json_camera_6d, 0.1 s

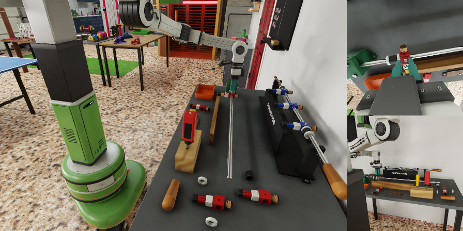R 351 -163 1127, -1 87 50, -26 48 -84, 20. Base. Camera 1366, 0 -86 -50
{"arm": {"position": [0.351, -0.163, 1.127], "rotation": [0.965, 0.134, -0.224, -0.261, 0.479, -0.838], "gripper": 0.020}, "base": [0.000, 0.000, 0.000]}

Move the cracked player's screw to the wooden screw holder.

{"arm": {"position": [0.352, -0.161, 1.127], "rotation": [0.965, 0.134, -0.224, -0.261, 0.480, -0.837], "gripper": 0.020}, "base": [0.000, 0.000, 0.000]}
